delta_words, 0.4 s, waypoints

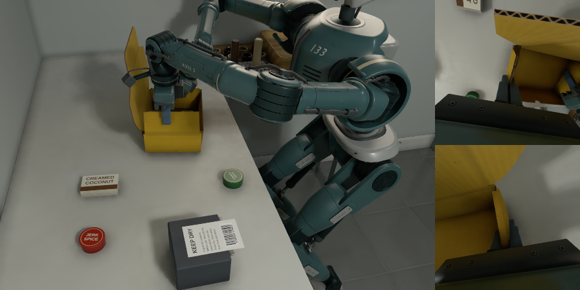R -139 694 1084, -50 86 -4, -6 1 100, 9. L -114 585 835, -1 100 8, -5 -8 100, 2. Base. Camera 718, 2 62 78, 100 -3 0

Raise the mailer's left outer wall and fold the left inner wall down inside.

R left 1 down 9 away 3 cw 1 tipleft 1 close 2 L right 1 up 1 near 6 tipaway 1 open 40 B500500500
